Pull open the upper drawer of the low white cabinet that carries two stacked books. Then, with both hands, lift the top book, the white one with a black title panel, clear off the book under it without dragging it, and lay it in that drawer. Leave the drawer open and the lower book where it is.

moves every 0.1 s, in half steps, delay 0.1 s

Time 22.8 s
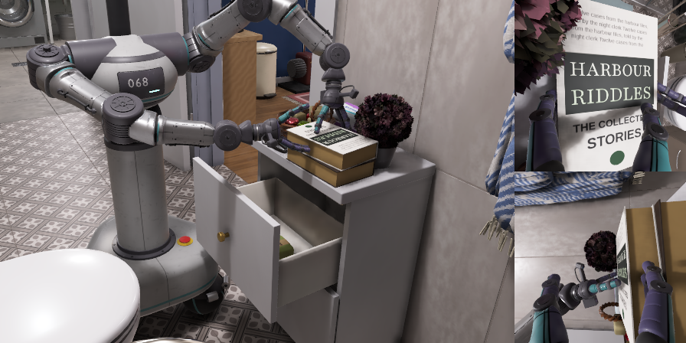C526 R528595500599494513506600498083t500450596i508549597m492549597e431589496 L546603517499590456419474448083t500550596i508451597m492451597e502534550

L499498499
R501500501 L493498493
R504502504 L487498488
L487498491
R502498504 L491496495
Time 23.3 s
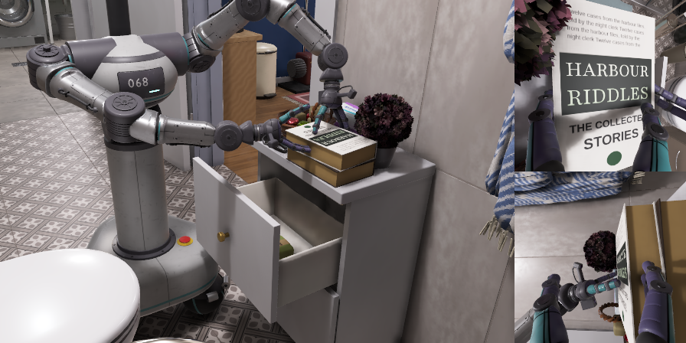C526 R529595500599494513506600497083t500450596i508549597m492549597e431588496 L545602515499590456419474447083t500550596i508448596m492448595e501533549

R502494504 L494492495i500504501m500504502
R500488503 L494486495i500505502
R499486501 L493484493500500500500i500507503m500507503
R496488499m500496502 L488486492i500507503m500508504
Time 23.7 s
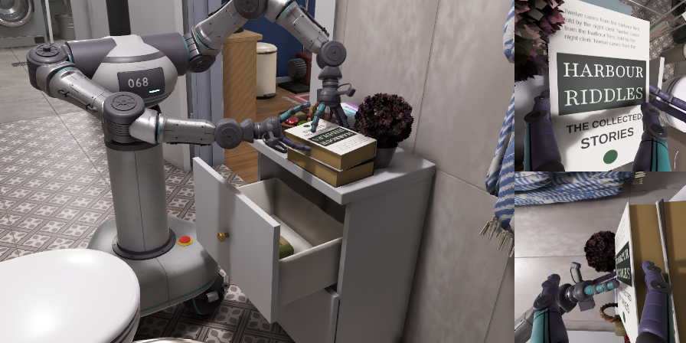C526 R529593500599495513506600497083t500450596i508549597m492555594e431588496 L544600514499590456419474447083t500550596i508447595m492446595e500532549

R488490495m500493503 L484488488i500508503m500508504
R484488491501498499500m500490505 L480490487500498500500m500509504
R478488488501494499500m500488506 L470490489500492500500i500508503m500509504
R472488486501488499500m500485506 L463492493500484500500i500508503m500509503
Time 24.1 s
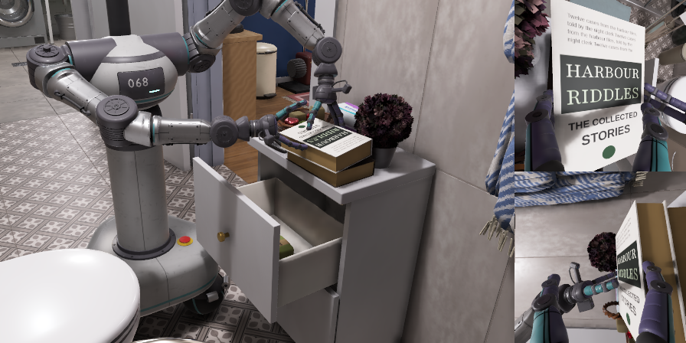C526 R526592498599495514506600497083t500450596i508549597m492558592e429589493 L541599512500590457420474446083t500550596i508449596m492448596e497530548

R472488486501482499500m500483507 L460492499500478500500m500510503
R477490490503478500500m500482507 L458494505500474500500i500508503
R486494498503476500500m500482507 L462498509500470500500
R494502503501476501500m500481507 L468502512500468500500
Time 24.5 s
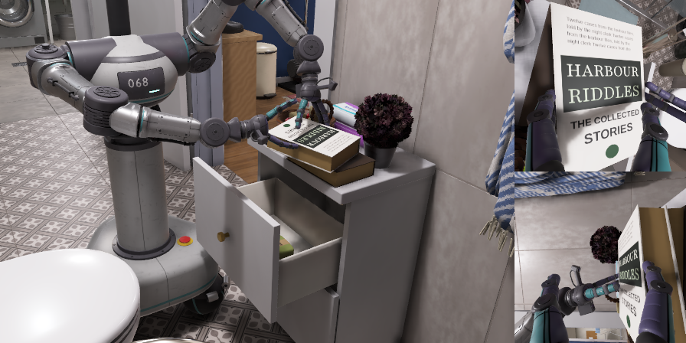C526 R520591495596496529505600498083t500450596i508549597m492554594e425579485 L532598513509590458433474430083t500550596i508450596m492450596e488524548

R505512510501478501500m500481506 L475508510499470501500m500509503
R506518514503480500500m500481506 L481516507499476501500i500508503
R506518514503486500500 L489518503500486500500
R505514512m500482505 L493516499500494500500i500511504m500512504
